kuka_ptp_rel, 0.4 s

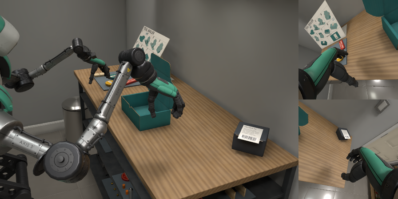R joints 76 46 -29 98 46 -102 33, 603 -303 1015, 1 1 -100, 98 -18 0, 52, tips 15 13 124, 21 80 125, 4 80 125, -13 81 122, -28 83 109. L joints 44 49 -9 106 35 -94 33, 573 384 893, 0 3 -100, -94 -35 -1, 96, tips 15 10 124, 21 -104 125, 4 -105 126, -13 -105 121, -28 -103 103. Torso joints 163. Base. Camera 212 -1059 1452, 37 83 -42, 91 -40 1

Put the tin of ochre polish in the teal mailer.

R: PTP_REL {A1 -0.41, A2 0.53, A3 0.50, A4 0.35, A5 0.40, A6 0.14, A7 -0.08}
R: GRIP(52.3)
L: PTP_REL {A1 0.35, A2 0.00, A3 -0.23, A4 0.58, A5 -0.11, A6 -0.78, A7 0.30}
SET_base({forward 44.2, left 58.3, turn_left 0.29})
